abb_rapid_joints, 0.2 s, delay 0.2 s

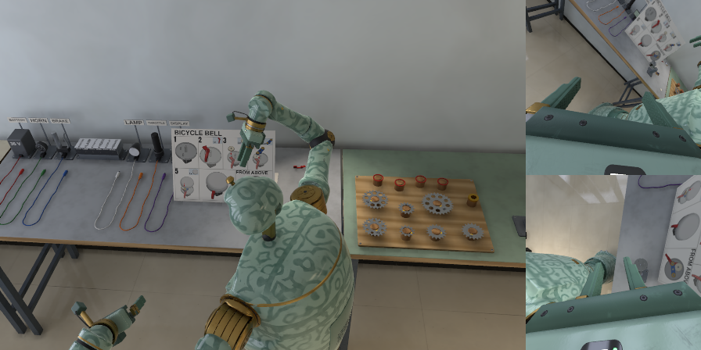R joints 87 78 -31 118 -102 130 -34, 360 -310 344, 18 47 -86, 66 -71 -24, 36. L joints 20 63 37 125 -100 117 -28, 361 323 311, 37 -72 -59, -64 -66 40, 110. Torso joints 288. Base. Camera -360 741 1433, 38 -63 -67, -88 -48 -5
T_ROB_R: MoveAbsJ [86.8,77.6,-30.7,117.8,-102.5,129.6,-33.5], vmax, fine, tool0;
T_ROB_R: g_MoveTo 36.4;
T_ROB_L: MoveAbsJ [20.4,63.4,37.3,124.7,-99.9,117.1,-28.3], vmax, fine, tool0;
T_ROB_L: g_MoveTo 110.0;
Set_torso [287.9];
Set_base [0.0,0.0,0.0];

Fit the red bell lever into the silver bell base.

T_ROB_R: MoveAbsJ [79.7,97.7,-31.9,122.0,-97.1,118.3,-15.0], vmax, fine, tool0;
T_ROB_L: MoveAbsJ [20.4,63.4,37.4,124.7,-99.9,117.2,-28.3], vmax, fine, tool0;
